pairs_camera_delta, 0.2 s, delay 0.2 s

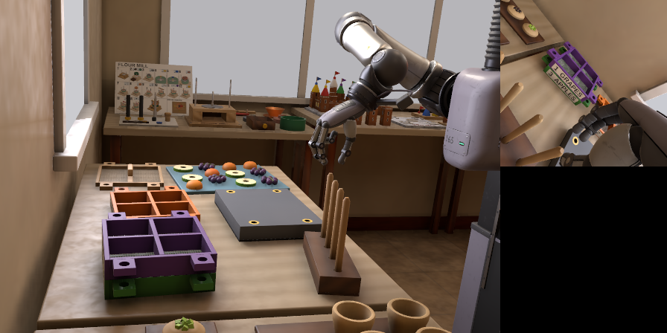R 158 -16 995, -7 97 25, -98 -2 -22, 24, tips 13 21 104, 20 58 105, 5 58 105, -9 34 55. Base. Camera 420, 7 -97 -25

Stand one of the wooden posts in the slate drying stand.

position x=-2 y=+22 z=+7 rotation rx=-0.1 ry=+0.0 rz=+0.0 grip=+1 thumb thumb_x=+0 thumb_y=+0 thumb_z=+0 index index_x=+0 index_y=+0 index_z=+0 middle middle_x=+0 middle_y=+0 middle_z=+0 ring ring_x=+0 ring_y=+0 ring_z=+0 | base forward=+0 left=+0 turn_left=+0.0
